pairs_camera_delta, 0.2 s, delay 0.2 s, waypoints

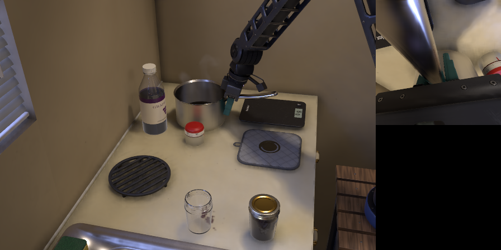R 136 -53 1433, -20 78 59, -27 53 -80, 21. Camera 789, -4 -84 -54

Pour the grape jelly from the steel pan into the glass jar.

position x=-1 y=-25 z=-16 rotation rx=+0.0 ry=-0.1 rz=-0.1 grip=-21
